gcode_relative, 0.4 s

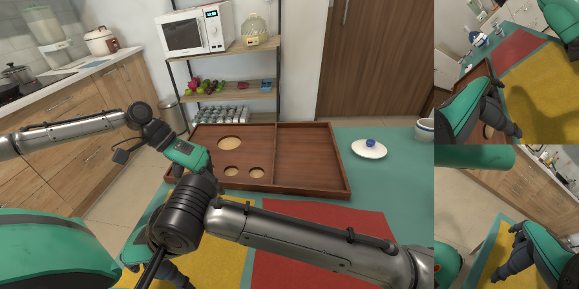R 204 280 48, -4 -3 -100, -31 95 -1, 70, tips 15 -11 123, 15 104 124, 6 43 74, -10 41 65, -22 39 60. L 390 355 49, -2 0 -100, -37 93 1, 70, tips 15 11 123, 15 -105 124, 6 -44 74, -10 -40 66, -22 -40 59. Base. Head 39 24. Camera 193 59 424, 57 58 -59, 61 -77 -17

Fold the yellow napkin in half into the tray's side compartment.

T1 G91 G1 X2.5 Y0.0 Z-10.7 A0.0 B0.0 C0.0 S43.8
T1 M100 (thumb) -0.4 16.4 0.7
T1 M100 (index) -0.4 -15.2 0.7
T2 G91 G1 X3.2 Y-1.7 Z-10.9 A0.0 B0.0 C0.0 S44.9
T2 M100 (thumb) 0.2 -12.8 0.4
T2 M100 (index) 0.0 11.9 1.0
